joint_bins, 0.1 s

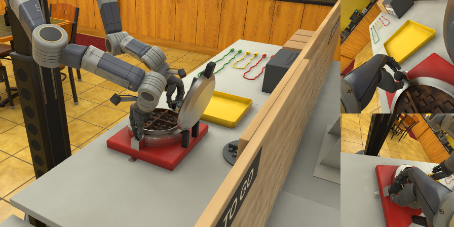R joints 17 62 -85 33 102 -89 -125, 498 -131 901, 0 0 -100, -74 67 0, 33, tips 16 23 124, 24 70 125, 6 72 125, -10 43 56, -22 41 51. L joints -23 30 -7 61 -31 -104 108, 498 124 902, 0 0 -100, -11 -99 0, 35, tips 15 -22 124, 24 -72 125, 6 -72 125, -10 -40 66, -22 -39 60. Torso joints 734. Base. Camera 1046 -929 1484, -42 78 -47, 87 48 3

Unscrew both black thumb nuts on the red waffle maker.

148 122 125 151 127 150 166 87 128 128 128 128 128 128 128 128 128 128 128 128 128 128 128 138 112 121 151 129 149 88 94 128 128 128 128 128 128 128 128 128 128 128 128 128 128 128 127 128 128 128
